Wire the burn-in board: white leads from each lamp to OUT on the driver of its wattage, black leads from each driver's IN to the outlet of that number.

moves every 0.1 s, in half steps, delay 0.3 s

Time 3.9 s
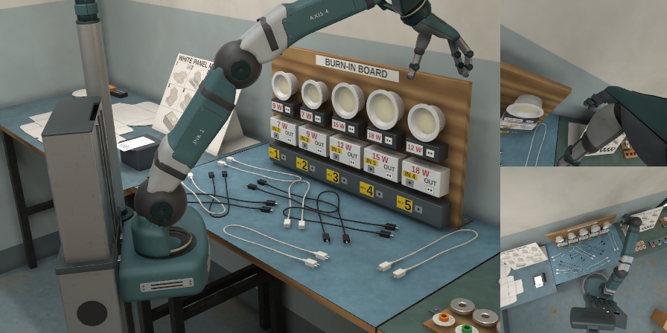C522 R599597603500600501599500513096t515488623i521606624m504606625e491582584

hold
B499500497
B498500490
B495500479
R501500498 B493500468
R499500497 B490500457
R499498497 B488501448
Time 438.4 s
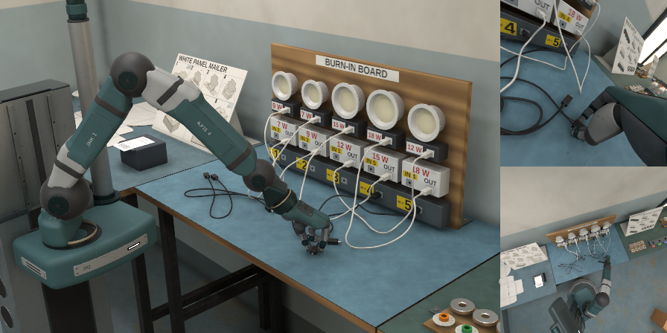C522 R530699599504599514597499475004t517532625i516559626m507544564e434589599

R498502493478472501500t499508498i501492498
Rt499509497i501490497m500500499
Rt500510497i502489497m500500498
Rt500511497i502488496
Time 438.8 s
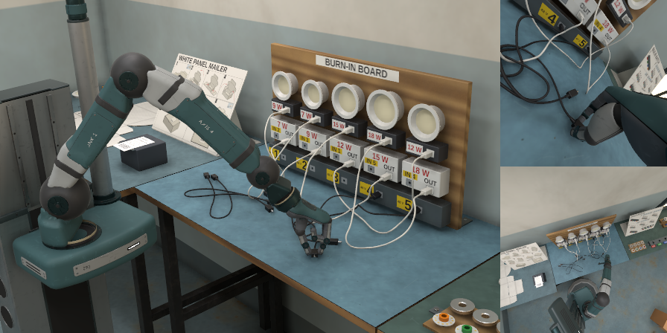C522 R530699596501600493600499504004t517532625i516559626m507544566e434589599

Rm500501498
Rt500509498i501491497
Rt500503499i500497499m500500501
Rt500499500i500501500m500499501
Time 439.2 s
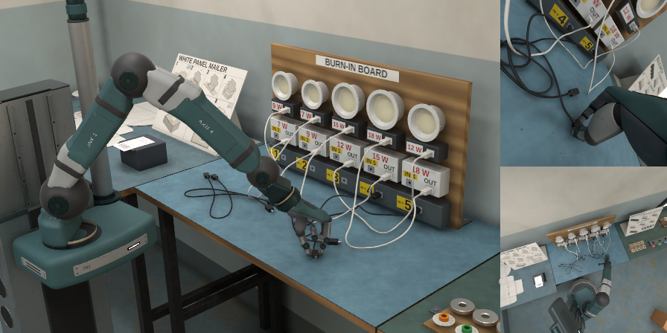C522 R530699595502599486599500512004t517533625i516559626m507544564e434589599

Rt500497500i500503500
Rt500495500i500505500
Rt499491499i499510499m500500502
Rt498491499i499510499m500497504
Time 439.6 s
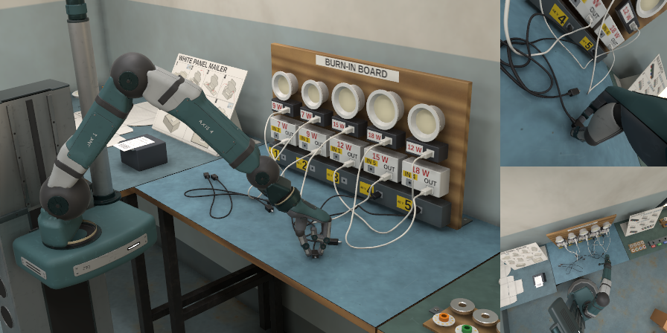C522 R530699595502599486599500512005t517532625i516559626m507545564e434589599

Rt498492499i499509499m500499507
Rt499495500
Rt500505500i501497500m499501505
R500498500t502520496i503482496m499501501
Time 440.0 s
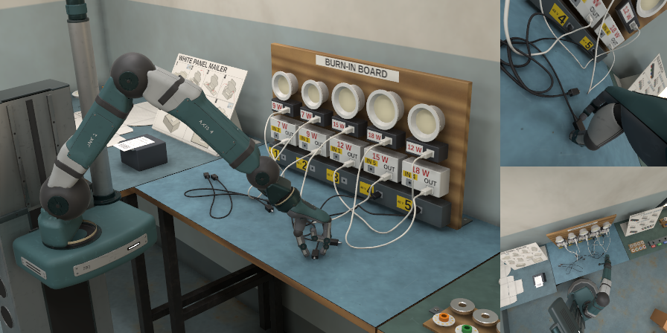C522 R530699595502599486599500512016t516525624i515568625m507544566e434589599

R500486500t503533490i504470490m500500497
R499470502i503476491
R499454504t502516495i503485495m500500497
R497448508500498500500t501510498i502491498m500500497
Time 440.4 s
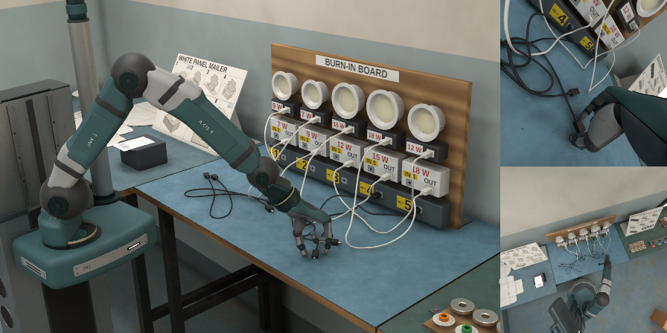C522 R530699595502599486599500512012t515527623i516566624m506543573e434589599

R499444508t500502500i500498500m500500497
R499446508500498500500t500497501i499504501m500500497
R500466506t500496501i499504501m500500497
Rt501499501i500501501m500501499
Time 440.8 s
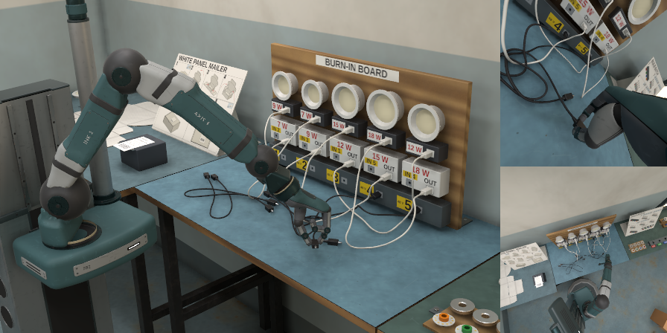C522 R530691596502599486599500512002t515534623i517560623m506543568e430586600

Rt500497501i500501501m500501502
R500500500t500495501i500503501m500500509
hold
Rt500497500
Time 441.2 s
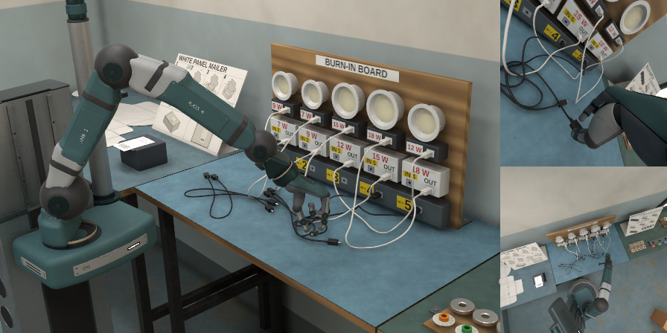C522 R529684597502599486599500513008t515531624i516564624m506543565e426584600

Rm500500502
hold
hold
hold
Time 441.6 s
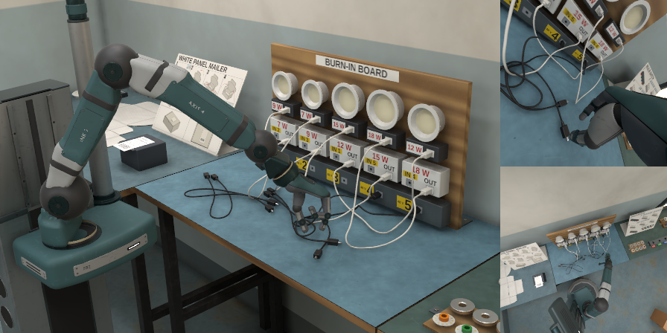C522 R529684597502599486599500513014t515526624i516567626m507543574e426584600

R493484514518522515500
R486466533533544531500
R482456542539558538500
R483460541533556538500
R488476527521538525500
hold
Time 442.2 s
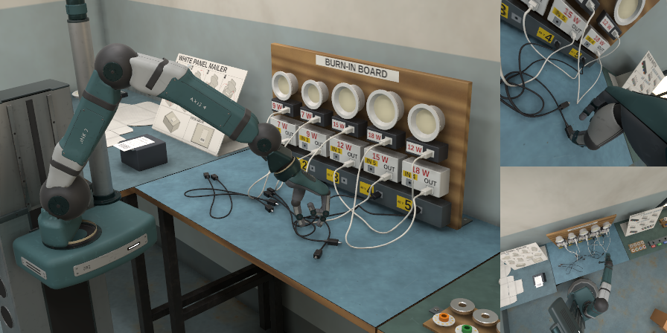C522 R528681601491600498600509499014t515526624i516567626m507543574e426584601

R497498501501502503500
hold
R500500500
hold
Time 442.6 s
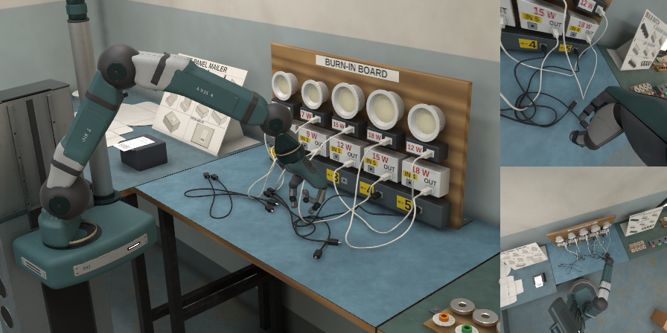C522 R524675607476595518593528475014t515526624i516567626m507543574e427584602

B507500500
B519500500
B533500500
B544500500
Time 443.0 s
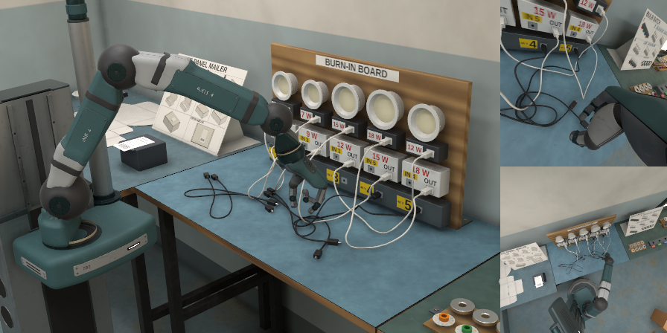C522 R524675607475595518593529476014t515526624i516567626m507543574e427585602

B554500500
B562500499
B566500499
B566500500
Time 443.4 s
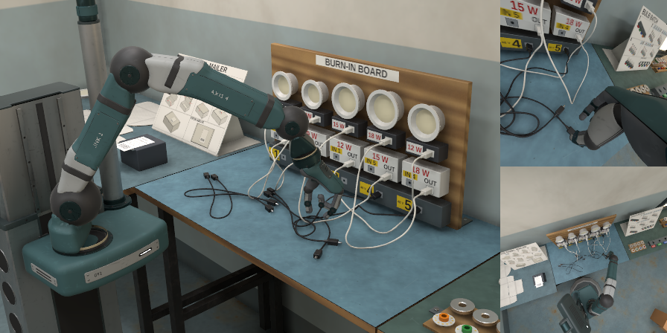C522 R535675597475595518593529476014t515526624i516567626m507543574e436585594

B564500500
B559500500
B551500500
B539500500
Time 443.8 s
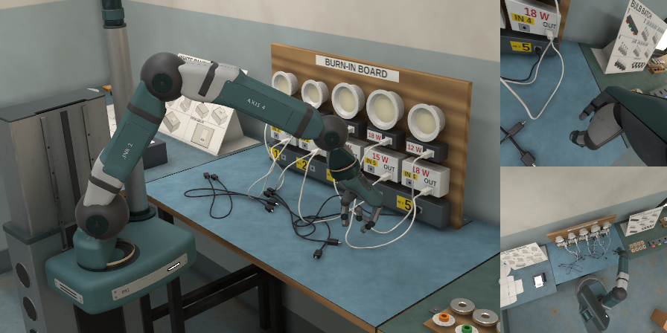C522 R551675580475595518593529476014t515526624i516567626m507543574e454585575

B527500500
B513500500
hold
hold
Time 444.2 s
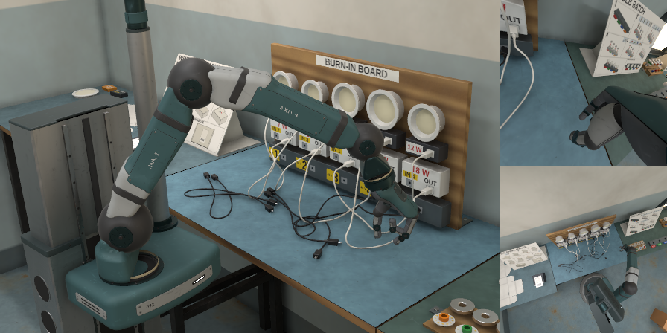C522 R568675564475595518593529476014t515526624i516567626m507543574e469585560

hold
hold
R482458521511528517500
R465416543519556535500
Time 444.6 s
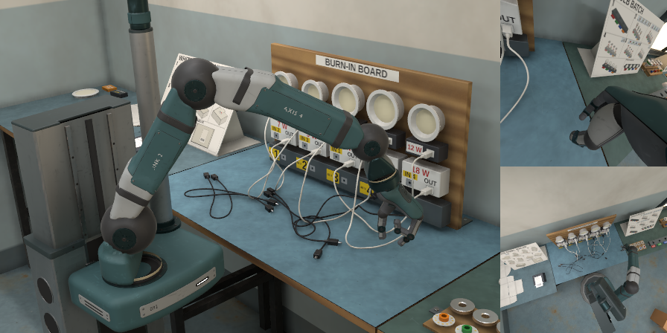C522 R569675563475595518593529476014t515526624i516567626m507543574e472585558

R456400556519572546500
R455414558512576549500
R456438561503576550500
R457464563494576551500
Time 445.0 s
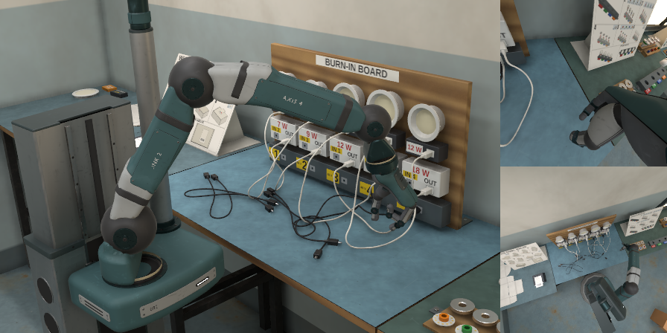C522 R565667567469591529583541461014t515526624i516567626m507543574e470584559

R463496565486576550500
R467522565476574549500
R470554564466570547500
R474580563458566544500
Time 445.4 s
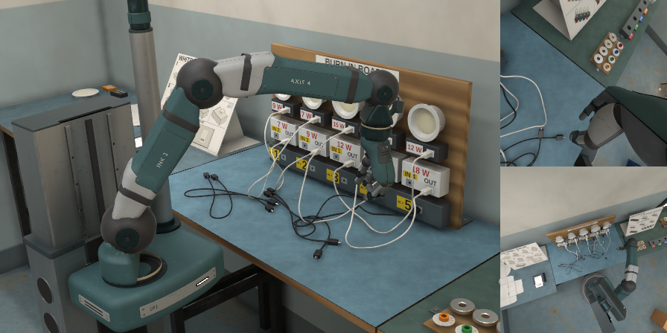C522 R556653580463578551535563430014t515526624i516567626m507543574e473586563

R480602561451560540500
R484614556449552534500
R487622553447544527500
R491616548449536522500
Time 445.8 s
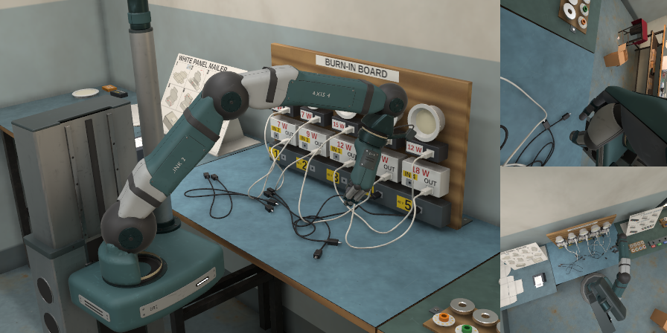C522 R549665595466579550470542414014t515526624i516567626m507543574e485595571

R494574528465522513500
R499528508
hold
hold
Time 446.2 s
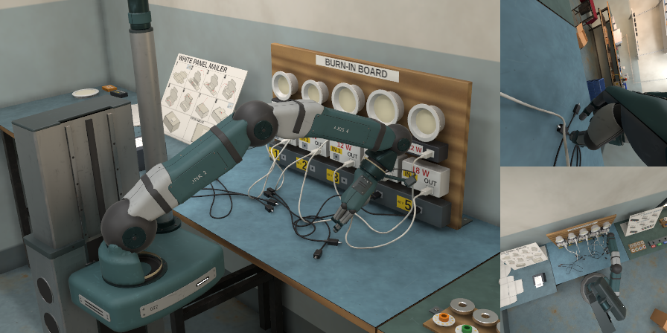C522 R547687604463587532442506418014t515526624i516567626m507543574e498614583

R501500498
hold
hold
hold
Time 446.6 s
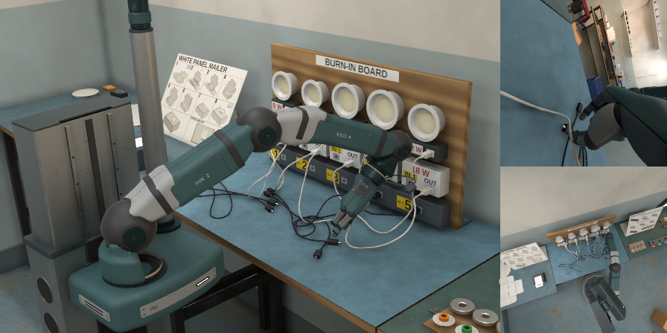C522 R546691606463588528439500421014t515526624i516567626m507543574e500618585

R488520508500498500500
R478538513500496500500
R478544513500496500500
R488536508
R495522502500498500500
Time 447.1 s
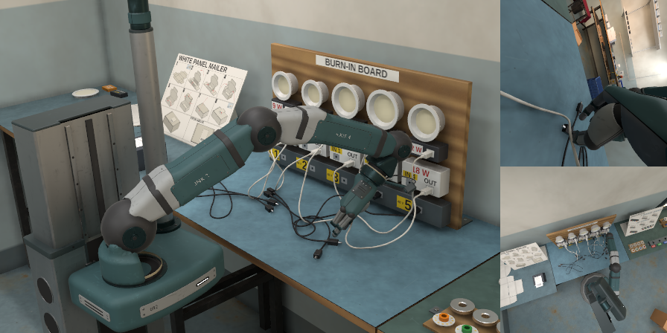C522 R546692606463588528440500420014t515526624i516567626m507543574e500618585

hold
R500502500
Ri499501500
hold
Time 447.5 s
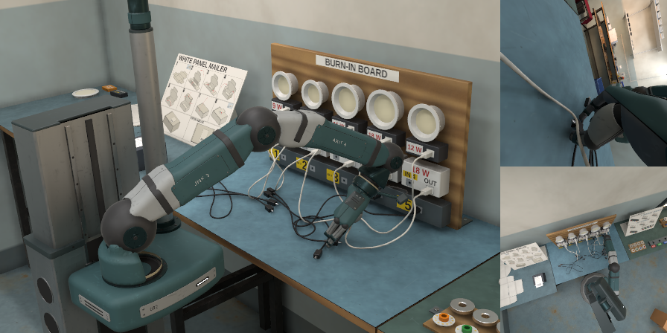C522 R543699608462588527442500419014t515526624i516567626m507543574e500619587

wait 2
Rt500505500i500495500
hold
Ri501494500
Rt500504500i501493500
Rt500504500i501493499
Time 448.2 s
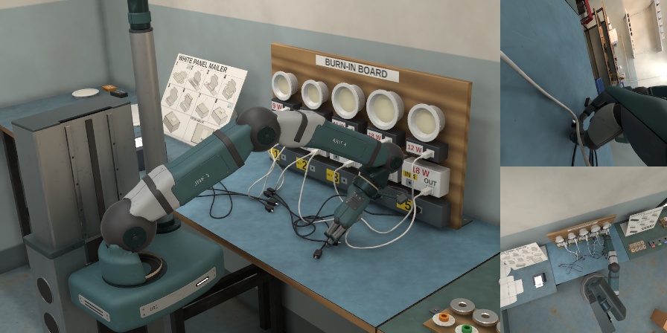C522 R543699608462588527442500419012t515528624i515566626m507543574e500619587

Rt500504500i501492499
Rt501500500i501494499
Rt500504499i501491498
Rt501510497i502486496m500500497
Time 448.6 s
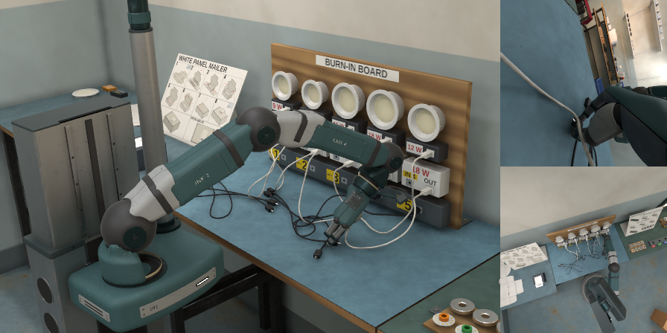C522 R542699608462588527442500419005t515533624i515563626m507543574e500619587

Rt501513496i503484495
R498494495m500500497
R491478490m500500497
R484462486500502500500t501510497i502487496m500500497
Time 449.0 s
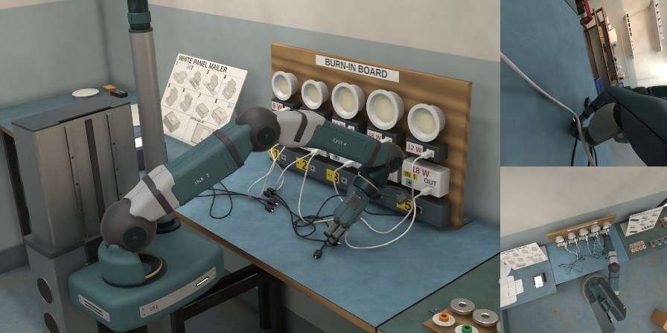C522 R542699608462588527442500419003t515534624i515561626m507543572e500619587

R480456484t501506498i501491497m500500497
R483466487t500505499i500492498m500500497
R491482495500500500500m500500497
Ri501492498m500501498
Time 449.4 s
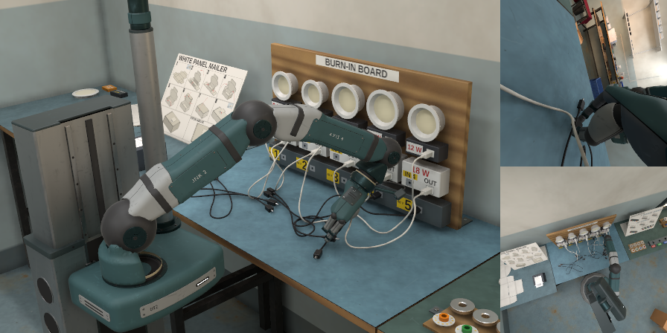C522 R540694606462588528441500419003t515534624i516560626m507543569e498615586

R500500500
hold
hold
hold
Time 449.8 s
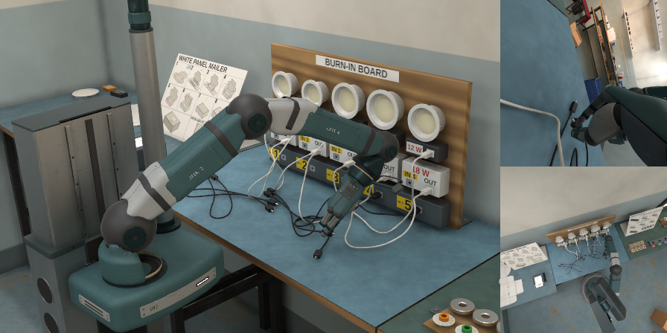C522 R539691605462588528441500419004t515532625i515559626m507544566e495611584

R502466494529478491500t500509498i501491497
R503434486554456482500t501510497m500500499
R503416480565440475500t501511497i502489496
R504424482560436471500t500513496i502487495m500500498
R507432488552430468500t500514496i502485495
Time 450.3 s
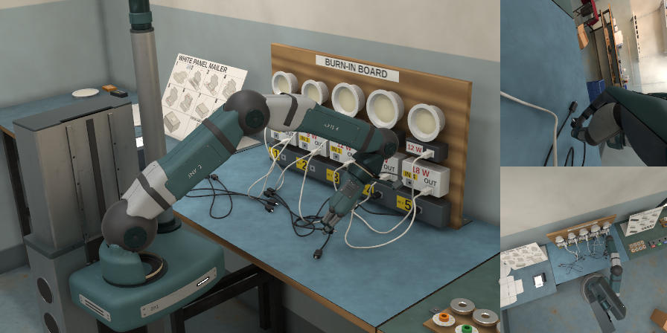C522 R539687604462586535449513415004t516532625i516559626m507545565e494608583

R507438488545428465500t500516495i503484494
R506448489538424465500t501517494i503482493
R506458489530422464500t501519493i504480492
R505468491525420462500
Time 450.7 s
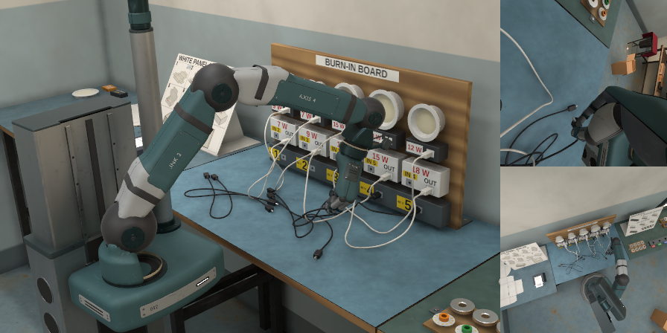C522 R540671601458576550498554416004t516533625i516559626m507545564e479591574

R505476493517420459500
R505484493512418457500m500501499
R503492492505418457500
R501500492500420455500
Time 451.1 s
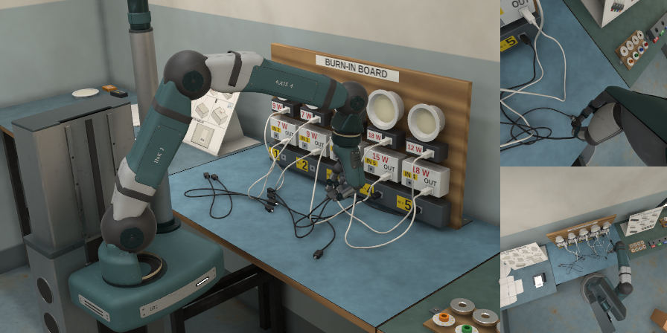C522 R541664599452577543547564439003t516534624i518559626m507545563e467583569

R498510493493422455500
R498518495488422453500t503518494
R498528495482424451500
R498540495478426449500
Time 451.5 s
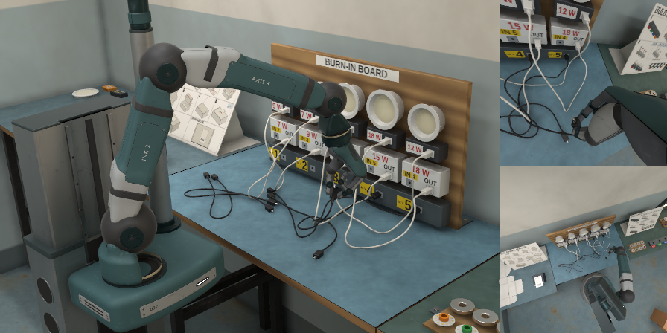C522 R542663597459589520588545483003t515534624i519559626m507545563e456578565

R498558495473432452500
R503588497478448462500t504518494
R508612501484468475500
R510608502492484486500
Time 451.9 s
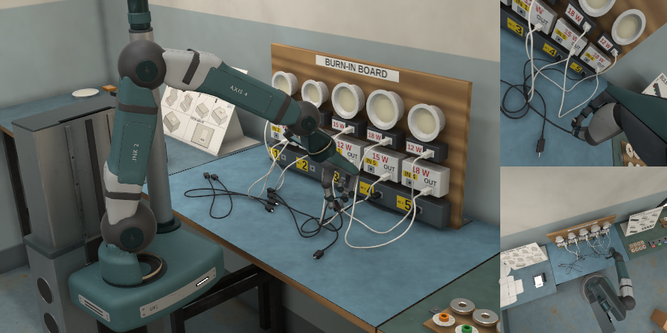C522 R543669595488599494594513531003t515534624i519559626m507546562e446575563

R508586503
R504564501
R500550500t503516495i499482493
R498530499t503514496i499484494
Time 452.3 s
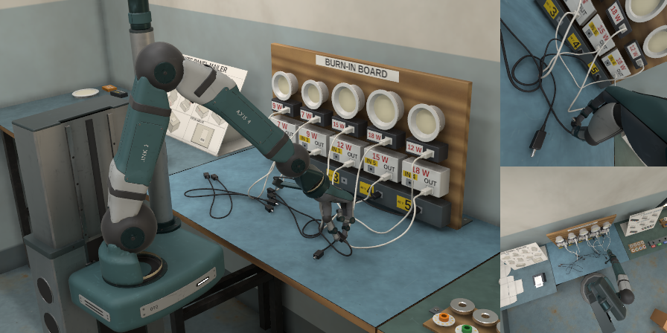C522 R545690594512597481583500555003t516534624i519559626m507546562e454577566

Rt504516495i501483494
Rt503518494i503481493
Rt500519493i504479492
R500502500
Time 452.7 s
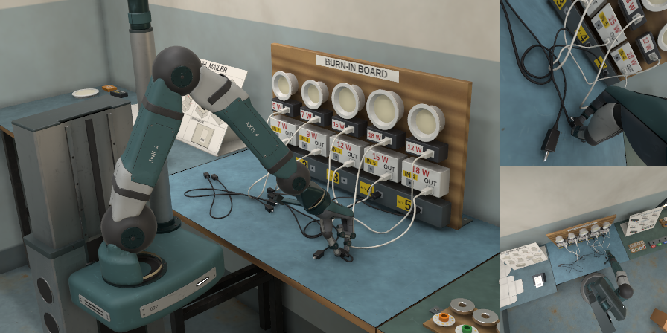C522 R546699594513597481583500555003t517534624i516559626m507546562e461580568

Rt499515495i503483494
R503502499509512503500t499507498i500490497
R503502497520530510500t498505498i499492497
R504502495527542512500t499506498i500491497m500499501
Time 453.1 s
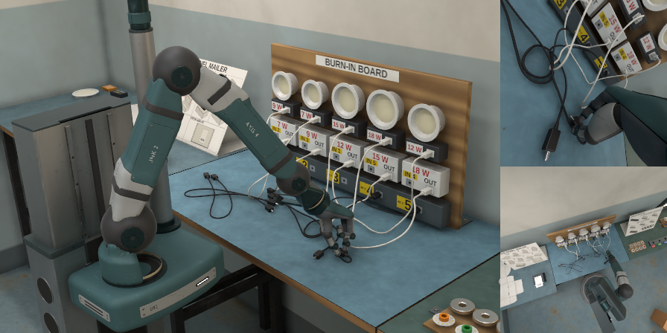C522 R546699594512597481584500555001t517536624i518558626m507545562e462580568

R504502495530544511500t500507498i501490497
R502502494531544509500t501508498
R500504494531544507500i502489497
R501504492532544505500
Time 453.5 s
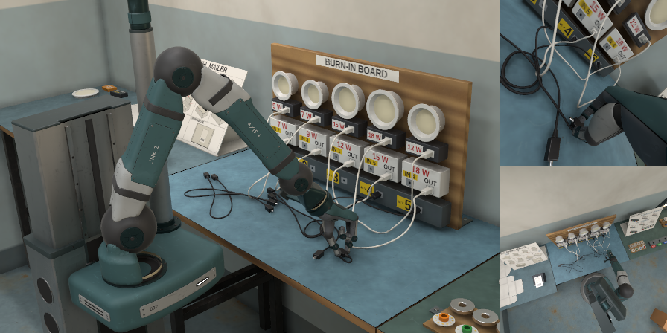C522 R546699594503600494593499536003t514534624i516559626m507545563e462581568

R501504492533544502500
R502504494534544500500
R500506494535542498500i501489496
R500506494534540494500
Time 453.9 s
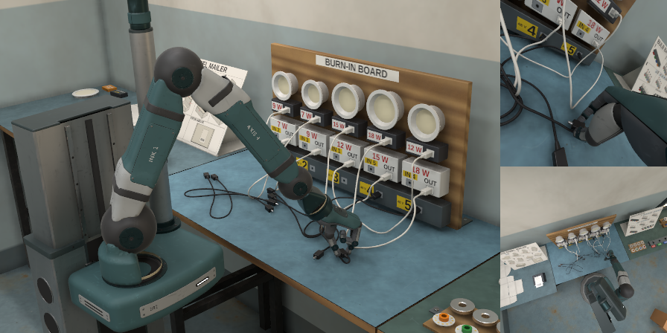C522 R546699594500599516600499505003t512534624i516559627m507544563e463581567

R500506494536538490500i501490497
R501508496539538487500
R501510496540536485500
R503512497541532481500t504508498m500500501
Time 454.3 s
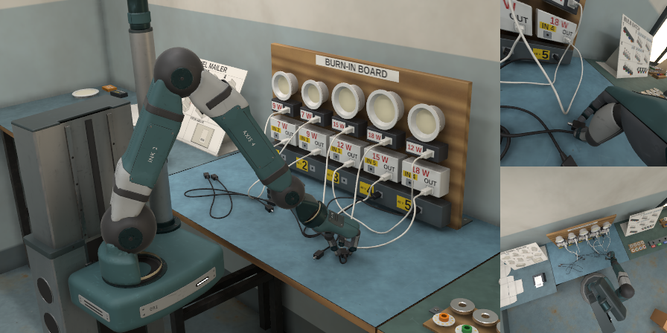C522 R547699593510592538597499475003t511534624i516559626m507545563e463580566

R506512496541528477500
R508514495542526473500
R512514496543522471500
R512514496542518468500
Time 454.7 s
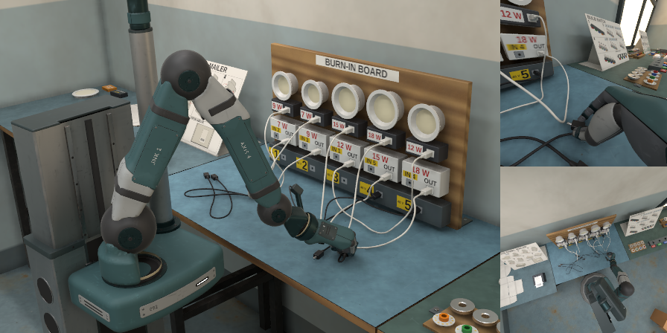C522 R548699593528579555589499455003t514534624i515560626m507544564e466582566

R515514495542516468500
R512510496531510475500
hold
hold
